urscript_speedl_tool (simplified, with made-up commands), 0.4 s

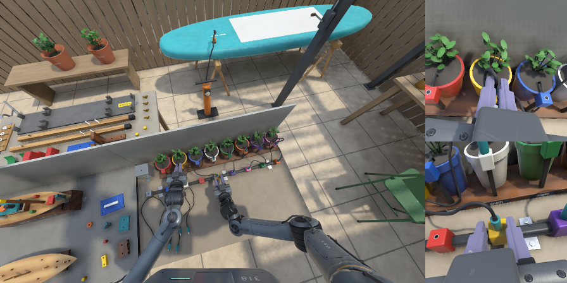R 35 895 151, -23 48 85, 97 1 25, 30. L -193 797 201, -11 51 85, 99 -1 13, 8. Base. Head 0 66. Camera 954, 0 91 41, 100 0 0

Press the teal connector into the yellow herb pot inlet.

right: speedl(in_tool([0.000, 0.000, 0.000, 0.00, 0.00, 0.00]), a=5)
right: rq_move(174)
left: speedl(in_tool([-0.048, 0.000, 0.007, 0.01, -0.07, 0.00]), a=5)
left: rq_move(231)
set_base([0.000, 0.000, 0.000])
set_head([0.00, 0.00])
